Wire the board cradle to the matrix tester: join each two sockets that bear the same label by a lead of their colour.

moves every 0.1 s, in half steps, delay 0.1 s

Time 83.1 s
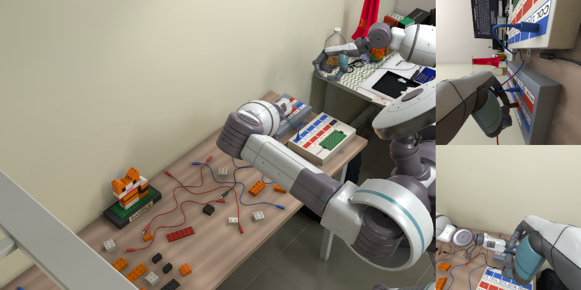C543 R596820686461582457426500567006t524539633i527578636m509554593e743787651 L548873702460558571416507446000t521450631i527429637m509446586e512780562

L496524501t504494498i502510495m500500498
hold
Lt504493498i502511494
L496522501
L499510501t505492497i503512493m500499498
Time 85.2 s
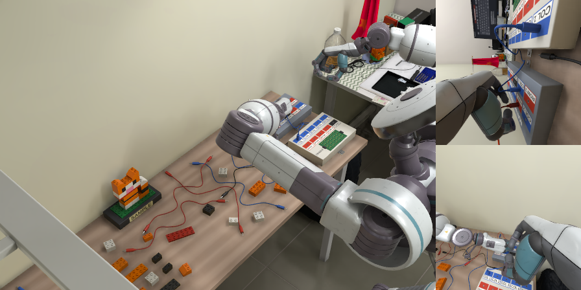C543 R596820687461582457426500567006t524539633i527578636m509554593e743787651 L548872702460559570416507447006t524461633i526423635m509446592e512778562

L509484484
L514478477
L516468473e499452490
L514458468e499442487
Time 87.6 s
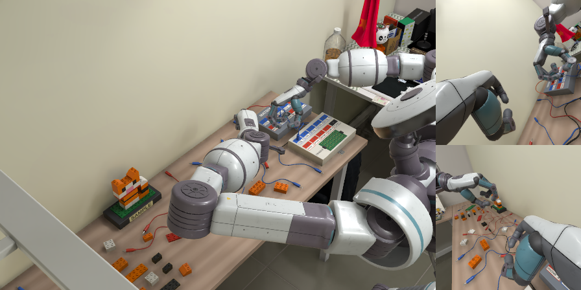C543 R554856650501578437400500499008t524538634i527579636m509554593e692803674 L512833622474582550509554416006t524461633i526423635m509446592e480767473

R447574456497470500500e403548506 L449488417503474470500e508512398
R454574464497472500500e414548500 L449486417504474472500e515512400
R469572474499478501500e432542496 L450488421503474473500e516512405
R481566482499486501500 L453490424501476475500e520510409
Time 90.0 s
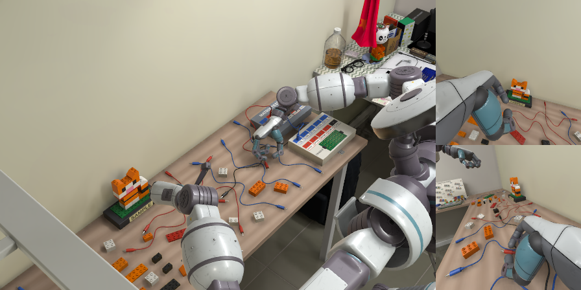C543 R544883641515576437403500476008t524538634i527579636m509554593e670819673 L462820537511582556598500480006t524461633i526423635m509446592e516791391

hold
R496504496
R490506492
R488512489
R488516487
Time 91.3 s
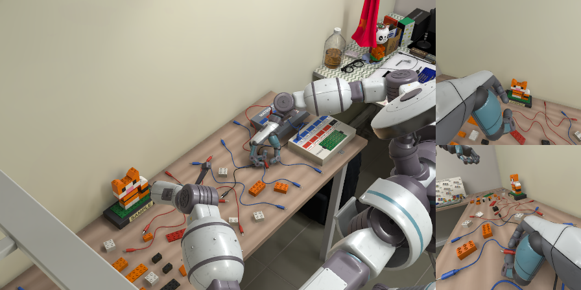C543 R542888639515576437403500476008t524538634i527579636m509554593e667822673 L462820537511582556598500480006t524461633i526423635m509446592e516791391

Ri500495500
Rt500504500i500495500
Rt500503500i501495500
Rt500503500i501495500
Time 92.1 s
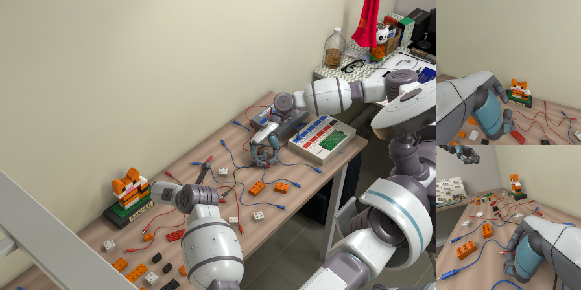C543 R542888639515576437403500476000t524544634i527570636m509554593e667822673 L462820537511582556598500480006t524461633i526423635m509446592e516791391

hold
Rm500500496
Rm500500496
Rt501506498m500500496
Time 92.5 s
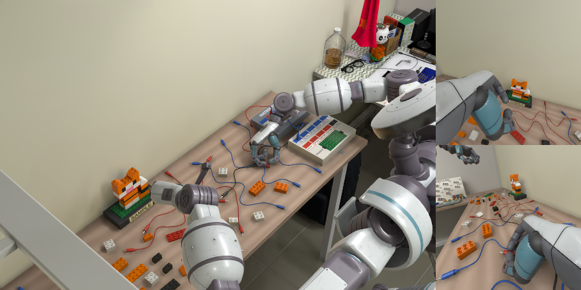C543 R542888639515576437403500476000t524544633i527570636m509554588e667822673 L462820537511582556598500480006t524461633i526423635m509446592e516791391

Rm500500496
hold
Rm500500496
hold
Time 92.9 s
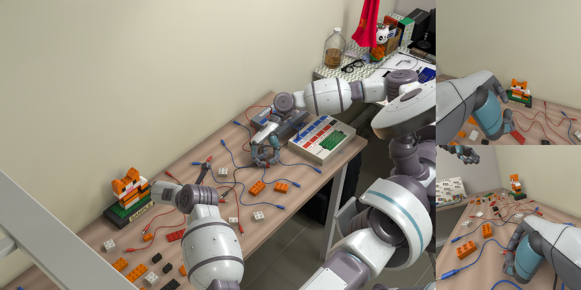C543 R542888639515576437403500476000t524544633i527570636m509554583e667822673 L462820537511582556598500480006t524461633i526423635m509446592e516791391

Rm500501497
hold
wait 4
R500496500t501509496i501492496m500501499
R500490500
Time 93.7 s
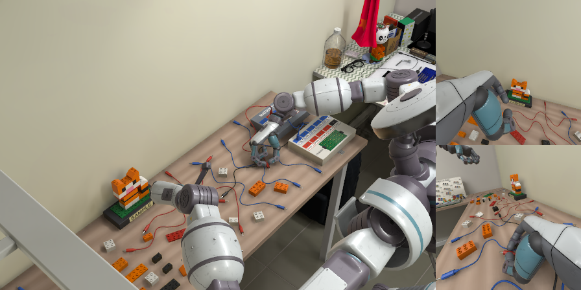C543 R542888639515576437403500476000t524544633i527570636m509555579e667822673 L462820537511582556598500480006t524461633i526423635m509446592e516791391

R500484500t501510495i502491495e500486503
R500478500
R500472500
R500468500
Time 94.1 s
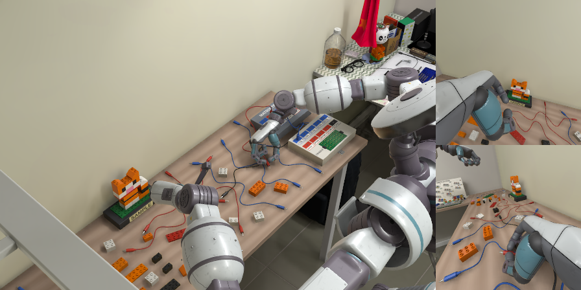C543 R542884639515576437403500476000t524544633i528570636m509556579e667819673 L462820537511582556598500480006t524461633i526423635m509446592e516791391

R500468500
R500474500
R500486500
hold
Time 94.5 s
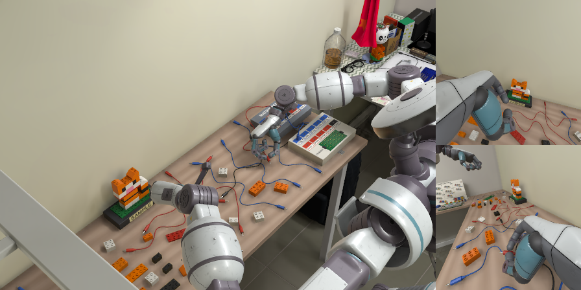C543 R542878639515576437403500476000t524544633i528570636m509556579e668817674 L462820537511582556598500480006t524461633i526423635m509446592e516791391

R500500500
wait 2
R501494499504498502500
R503486500508498506500
R506472500515496511500e518474505
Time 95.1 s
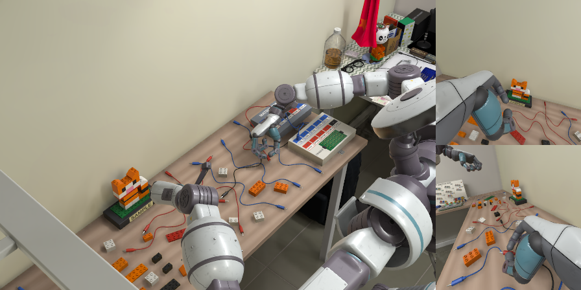C543 R542877639515578439403499475000t524544633i528570636m509556579e669816674 L462820537511582556598500480006t524461633i526423635m509446592e516791391

R508462500520494514500e525464507
R511450501527492518500
R516450499530492519500
R518446502531492520500
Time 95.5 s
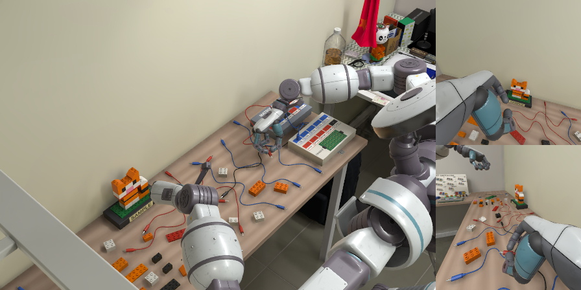C543 R543869639508588453405493470000t524544633i528570636m509556579e675809675 L462820537511582556598500480006t524461633i526423635m509446592e516790391

R521450503530492521500
R524452506530492521500
R527452506531492520500
R528454507531492520500e551464497
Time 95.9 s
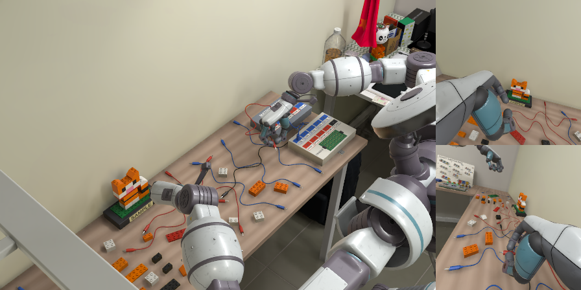C543 R547859641496597474408487463000t524544633i528570636m509556579e685803675 L462820537512582556598500479006t524461633i526423635m509446592e516790391

R532460509529490520500
R536462510529490520500
R539466511531492520500
R542472514531492520500
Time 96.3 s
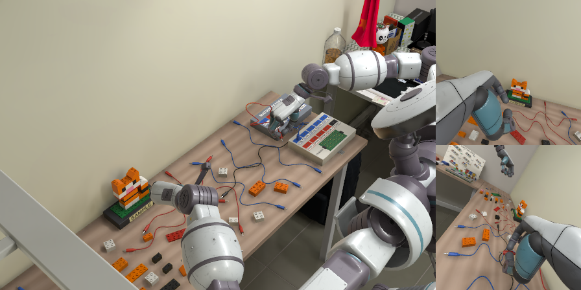C543 R554850644483598496413483453000t524544633i528570636m509556579e698797673 L462820537512582556598500479006t524461633i526423635m509446592e516791391

R543476515530492521500
R546482515529492520500
R547488517530492519500
R549496518531492520500
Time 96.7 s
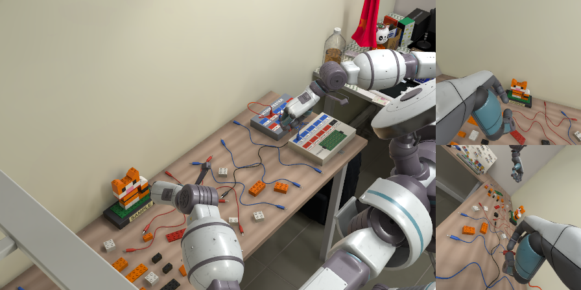C543 R563845648468593516419482445000t524544633i528570636m509556579e713795668 L462820537511582556598500479006t524461633i526423635m509446592e516791391

R549502518530490521500
R550510517530490521500
R547516517531492520500
R543526515531492520500
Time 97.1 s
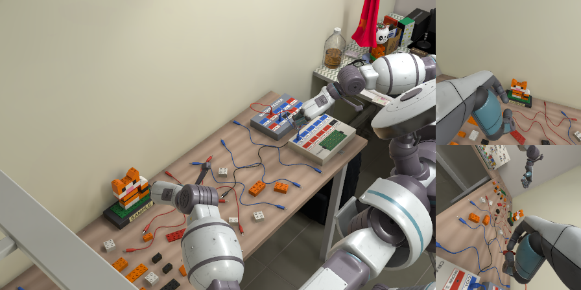C543 R572846652453581534425484435000t524544633i528570636m509556579e729794661 L462820537511582556598500479006t524461633i526423635m509446592e516791391

R537534515529492520500
R532544514527494518500
R525550510523494517500
R517556504515496511500
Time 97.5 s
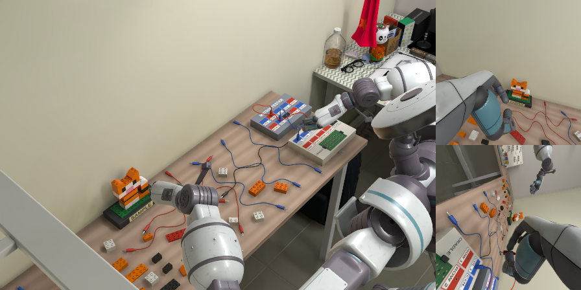C543 R579853656440565547431489429000t524544633i528570636m509556579e739793655 L462820537511582556598500480006t524461633i526423635m509446592e516791391

R510558502510498505500
R503558500504498502500
R500552500
R500538500
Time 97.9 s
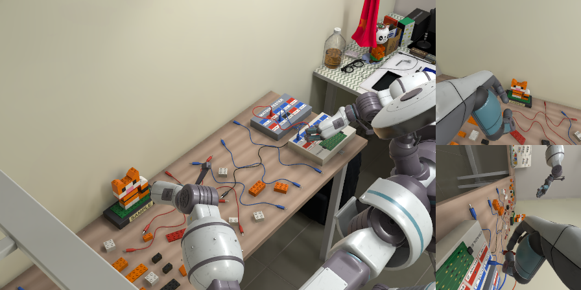C543 R581865656437560550433490426000t524544633i528570636m509556579e738795655 L462820537511582556598500480006t524461633i526423635m509446592e516791391

R501524501
R500512500
R500506500
hold
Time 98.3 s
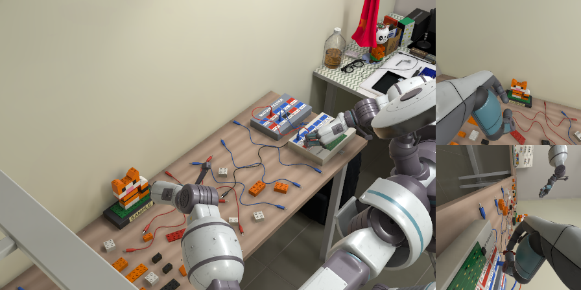C543 R581869656437560550433490426000t524544633i528570636m509556579e737796656 L462820537511582556598500480006t524461633i526423635m509446592e516791391

hold
hold
R501504501
R501506504501500501500
R503510506t502509496
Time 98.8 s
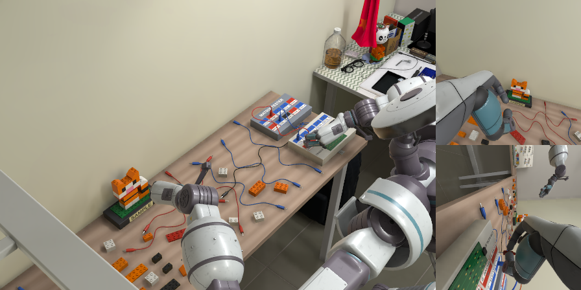C543 R581870657437560550433490426000t524544633i528570636m509556579e737797655 L462820537511582556598500480006t524461633i526423635m509446592e516791391

R503510506
R501510504
R501508501
R501508501
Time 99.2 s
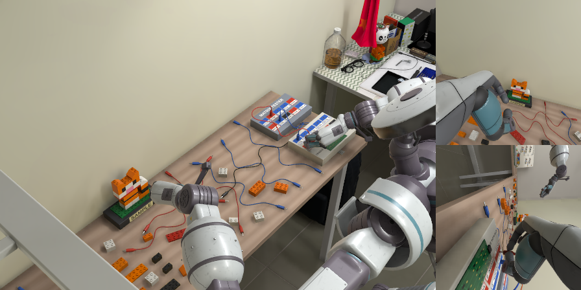C543 R582872658437559550433490426000t525544633i528570636m509556579e737797656 L462820537511582556598500480006t524461633i526423635m509446592e516791391

R501510501
hold
hold
hold
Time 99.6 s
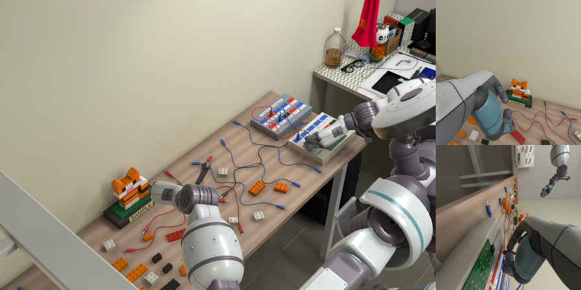C543 R582873658437559550433490426000t524544633i528570636m509556579e737798656 L462820537511582556598500480006t524461633i526423635m509446592e516791391

hold
hold
hold
Rt502511495i501489494
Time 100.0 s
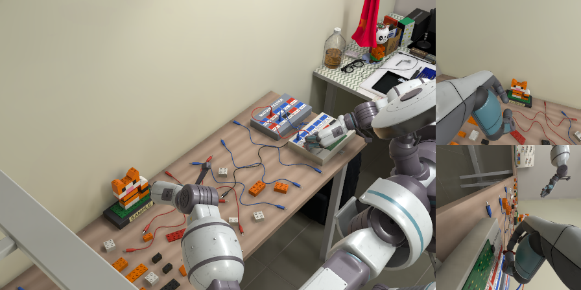C543 R582873658437559550433490426000t524544633i528570636m509556579e737798656 L462820537511582556598500480006t524461633i526423635m509446592e516791391

Rt502515493i502486492
R500502500t503515493i503485491
R500504500
R500508500t503516492
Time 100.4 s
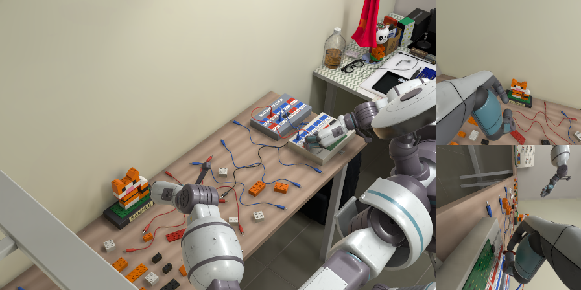C543 R582873658437559550433490426000t524544633i527570636m509556579e737798656 L462820537511582556598500480006t524461633i526423635m509446592e516791391

R499508501
hold
hold
hold
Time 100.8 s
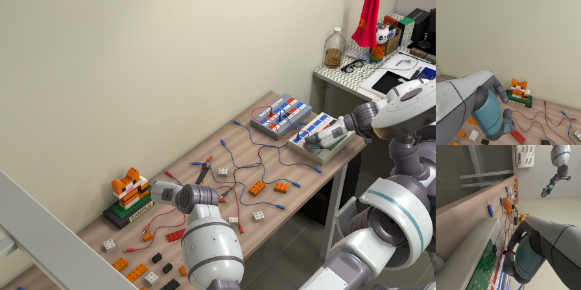C543 R582874658437559550433490426000t524545633i527570636m509556579e737798656 L462820537511582556598500480006t524461633i526423635m509446592e516791391

R500508500
R499512501
R500516503
R500518503
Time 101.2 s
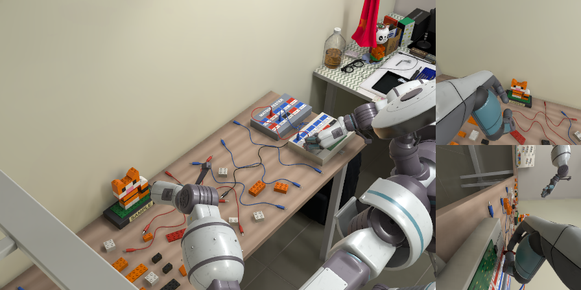C543 R582875658437559550433490426000t524545633i527570636m509556579e736799656 L462820537511582556598500480006t524461633i526423635m509446592e516791391

R500518503
R501518501
hold
R501512501
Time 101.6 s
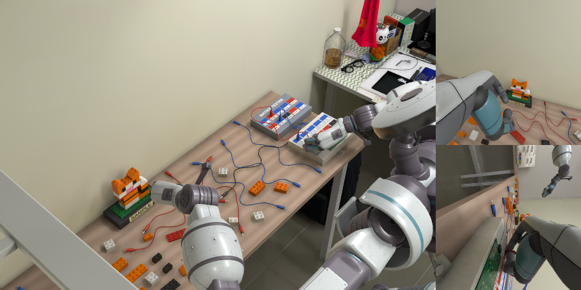C543 R582877658436559550433490426000t522545633i527570637m509556579e736800656 L462820537511582556598500480006t524461633i526423635m509446592e516791391

hold
hold
R500502500
R500496500t503511495i502488493
Rt501504498i501496498
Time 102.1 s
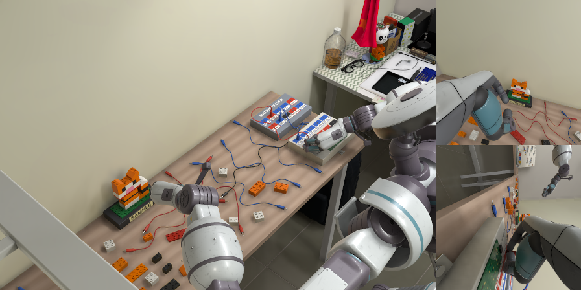C543 R582877658437559550433490426000t522545633i527570637m509556579e736800656 L462820537511582556598500480006t524461633i526423635m509446592e516791391

R501496499t499500500i500501500
Rt500499500
Rt500499500i500501500
Rt500498500i500502500
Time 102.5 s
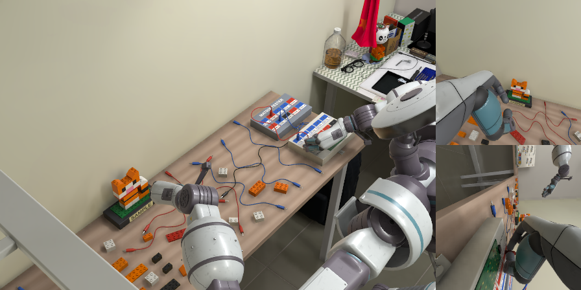C543 R582876658437559550433490426000t522545633i527571637m509556579e736800656 L462820537511582556598500480006t524461633i526423635m509446592e516791391

Rt500496500i500504500
Rt500494500i499507499m500499504
Rt501496500i499505499m500498508
Rm500498509
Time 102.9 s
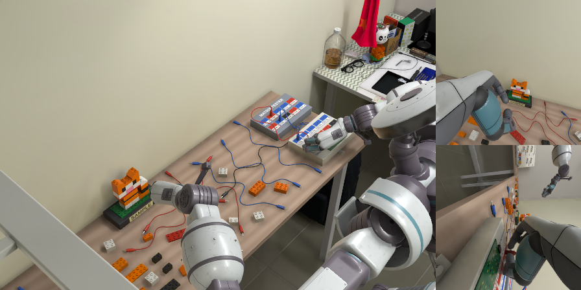C543 R582876658437559550433490426006t522539633i526577636m509555583e736799656 L462820537511582556598500480006t524461633i526423635m509446592e516791391

Rt501500500m500500508
Rt501500500m500501506
Ri500499499
Rm500500502
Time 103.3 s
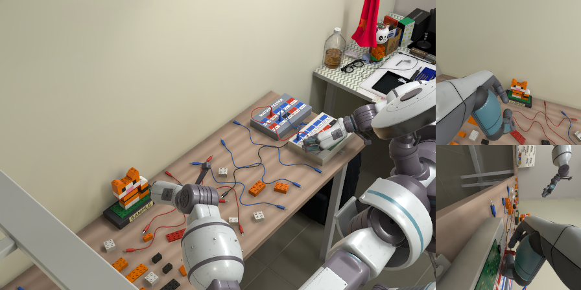C543 R582876658437559550433490426007t524539633i526577635m509554592e736800656 L462820537511582556598500480006t524461633i526423635m509446592e516791391

Ri500499500
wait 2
R500496500 L499506511497500497500t500502500i500498500
R500490500 L496514525495498497500
R504482499 L493526549490494498500
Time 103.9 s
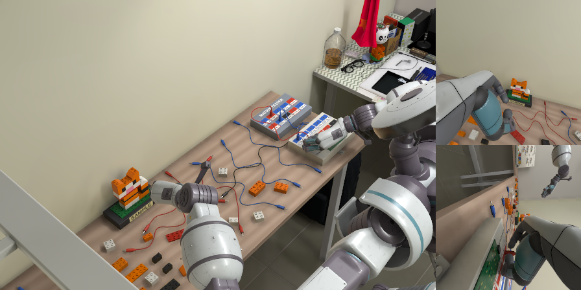C543 R582875658437559550433490426006t524539633i526577635m509554592e736799656 L462822540512583555598499480008t524462633i526421635m509446592e513789394

R509476495 L491536570487492498500
R513472491 L489542590486490496500e424444598
R516470485 L490544600486486499500
R524464481 L489544604489484502500
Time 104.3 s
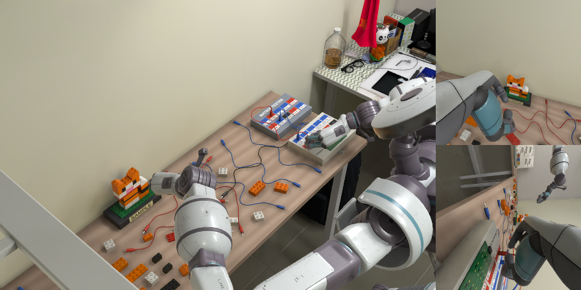C543 R584869656437559550433490427006t524539633i526577635m509554592e740795654 L459830557510587548599495487009t524463633i526421635m509446592e498778412

R527456479 L492546604491482502500
R525450480496504498500 L490542603496480504500e441470631
R521448484490508498500e530478476 L492542602498478504500e446474634
R513450494482512498500e522486480 L492544602500476506500e457484638
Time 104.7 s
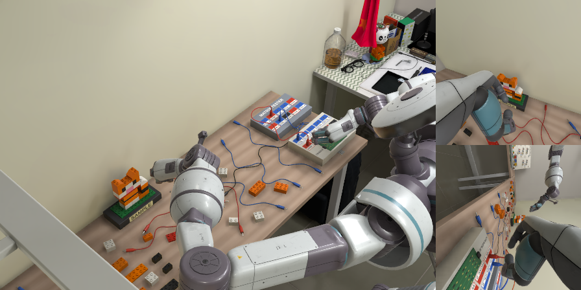C543 R590860652439561550431489429006t524539633i526577635m509554592e746789649 L457839578502589545600497501009t524463633i526421635m509446592e485772440

R506454500475516499500 L492546602503472506500e464494640
R501460507469520498500 L491546597504470504500
R499462511468522497500 L491546592505470503500
R499464514469520496500 L491550592507468505500
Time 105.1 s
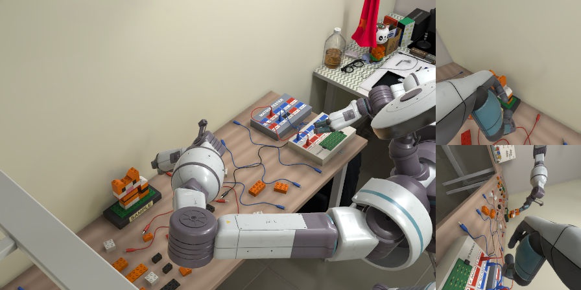C543 R591851653447572544421477443006t524539633i526577635m509554592e749788647 L454849599491588546598499521009t524463633i526421635m509446592e479773468

R501466516470520497500 L494556592508466506500e494532637
R500468518470522497500 L494562589508464506500e502534638
R502468523469522498500 L494562583507462505500e511538635
R502470523469522498500 L495566572505464503500e516552623
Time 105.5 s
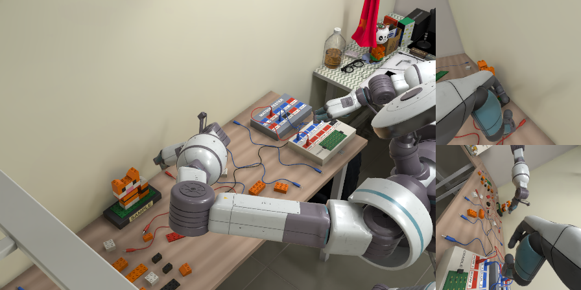C543 R591844656455582534413468462006t524539633i526577635m509554592e749786646 L452861617476585547589500545009t524463633i526421635m509446592e479780497

R501468526469522498500 L497566562505466503500e521552610
R501470526468522497500 L498568542504472504500e521550586
R501470528468522497500 L498562528503480503500
R501472528469522498500 L498556513501490501500e511552530
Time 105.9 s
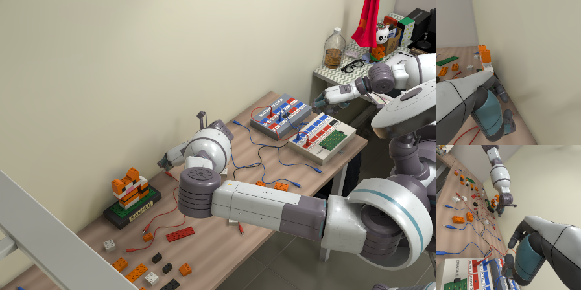C543 R592838662461590520408463485006t524539633i526577635m509554592e749786646 L451875627466583543578500562009t524463633i526421635m509446592e483791515

R503476527470522497500 L498546504e505556506
R504476529470522497500 L499532499e502548496
R503478530470520497500 L499520499e500534494
R502480533470520497500 Le500518497
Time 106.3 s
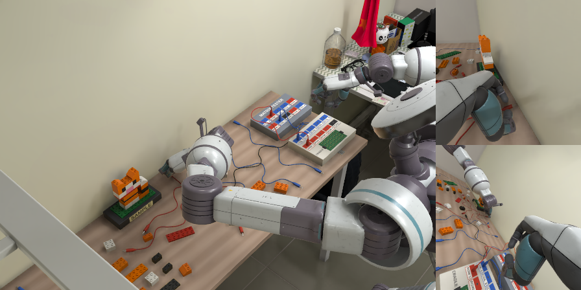C543 R593833667465593506407464508006t524539633i526577635m509554592e748786647 L451882628465583543577500563009t524463633i526421635m509446592e484800516

R504480534469522496500
R505480536468522497500 L500500500
R505482536468522497500
R505484536469522496500
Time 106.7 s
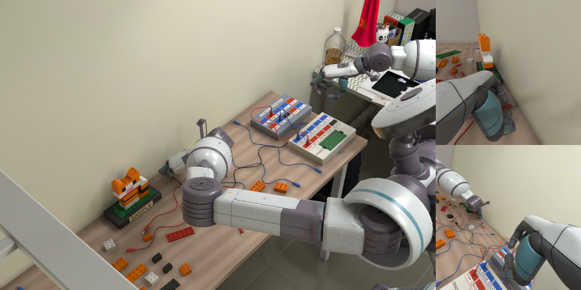C543 R594829674466594489409471530006t524539633i526577635m509554592e747786648 L451883628465583543578500563009t524463633i526421635m509446592e484801515

R504482534470522497500
R505482536469524498500
R505484536468524497500
R505484533469522496500
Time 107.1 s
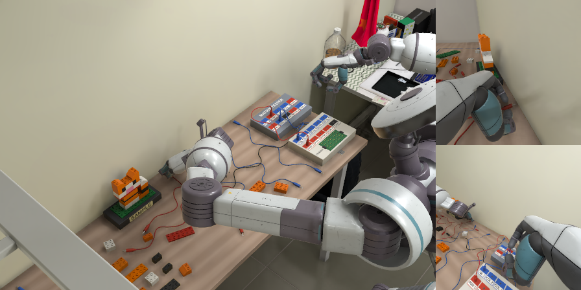C543 R595825680465590473416483551006t524539633i526577635m509554592e745787649 L451883628465583543578500563009t524463633i526421635m509446592e484801515

R504482531472520496500
R504482529473518497500
R504486523476516497500
R503490516482512498500
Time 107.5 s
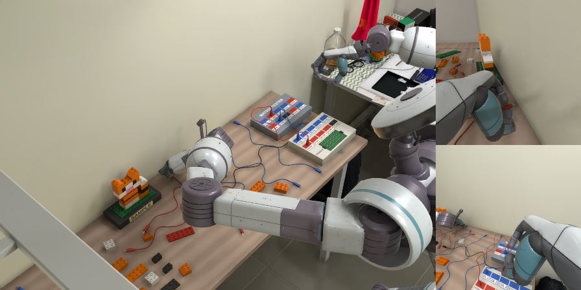C543 R596822686463584460423496564006t524539633i526577635m509554592e743787651 L451883628465583543578500563009t524463633i526421635m509446592e484801515

R502492511490508498500
R500496506496504498500
R500498503500502500500
hold
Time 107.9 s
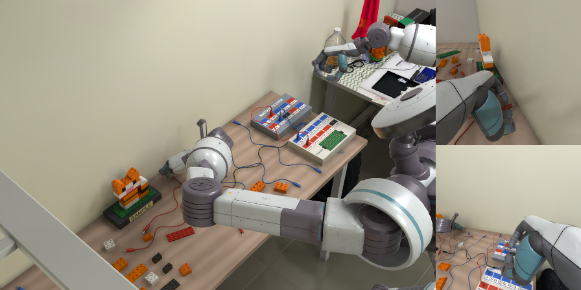C543 R596820687462582457426500567006t524539633i526577635m509554592e743787652 L451883628465583543578500563009t524463633i526421635m509446592e484801515

hold
L497502500
L492508500
L487514498
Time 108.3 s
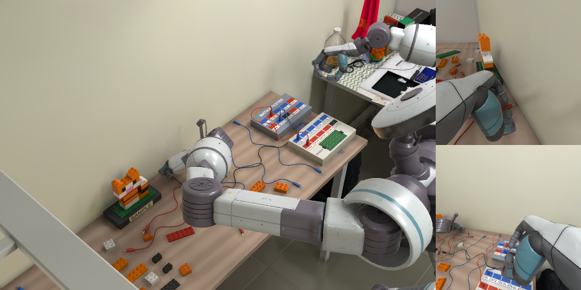C543 R596820687461582457426500567006t524539633i526577635m509554592e743787651 L450883628465583543578500563009t524463633i526421635m509446592e484801515

L485518498
L487520498
L493520498
L497518500
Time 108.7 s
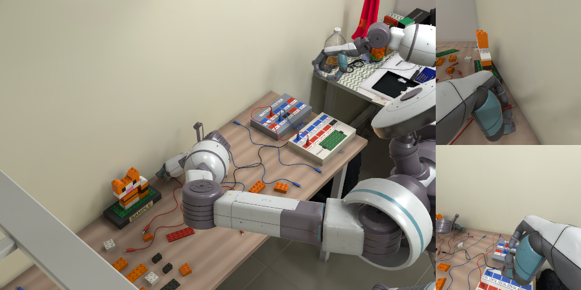C543 R596820687461582457426500567006t524539633i526577635m509554592e743787651 L448887627465583543578500563009t524463633i526421635m509446592e485804515

L499514501
L500510500
L500506500
hold
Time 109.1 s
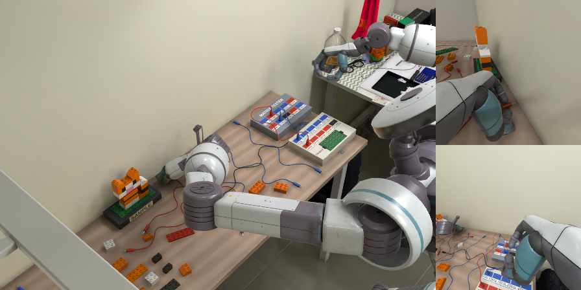C543 R596820687461582457426500567006t524539633i526577635m509554592e743787651 L448890627465583543578500563009t524463633i526421635m509446592e485805516

L500502500
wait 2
L500504497t500496500i500503500
Lt500494500i501505500
L499504496e500510494
Li500505500
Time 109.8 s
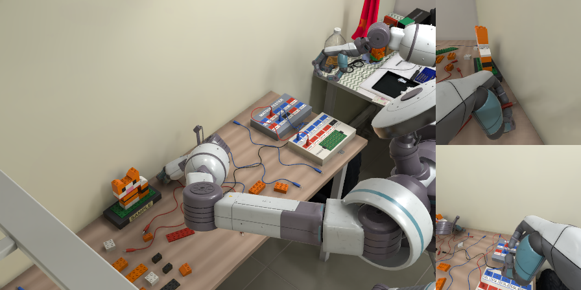C543 R596820687461582457426500567006t524539633i526577635m509554592e743787651 L448890627465583543578500563002t525458633i527425635m509446592e485806515

L499504499i500505500
Lt499498500i500505500
R500500500 Lt499502500i500501500
Lt499500499i500501499
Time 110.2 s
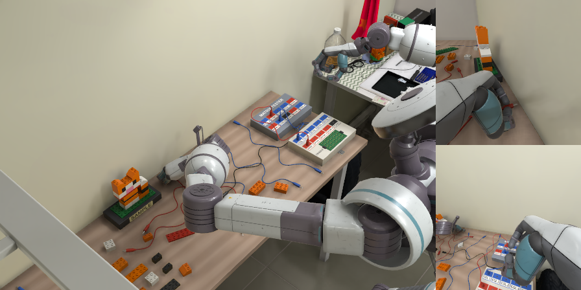C543 R596820687461582457426500567006t524539633i526577635m509554592e743787651 L448890627465583543578500563000t525457633i527429636m509446592e485807515

Lt500497499i501503498m500500496
Lt500496499i501504498
Lm500500496
Lt500495498i501504498m500500496
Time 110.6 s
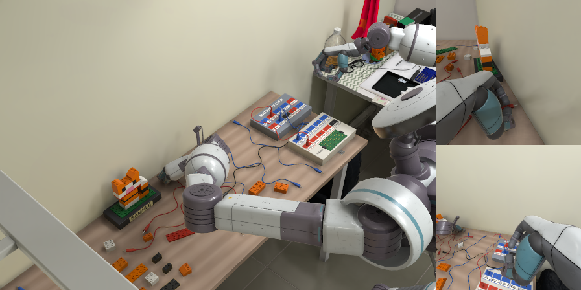C543 R596820687461582457426500567006t524539633i526577635m509554592e743787651 L448890627465583543578500563000t525456632i528430635m509446588e485807515

Lm500500496
Lm500500496
Lm500500496
Lm500500496
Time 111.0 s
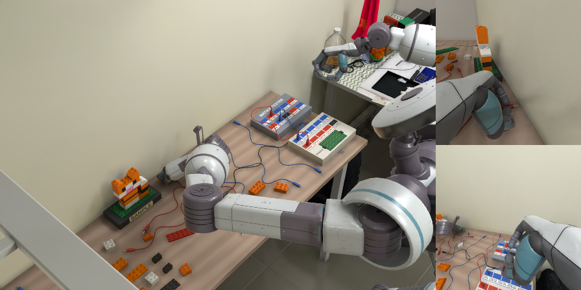C543 R596820687461582457426500567006t524539633i526577635m509554592e743787651 L448890627465583543578500563000t525456632i528430635m509446583e485807515

Lm500500496
hold
Lm500499498
hold
Lt500494499i500505498m500499500
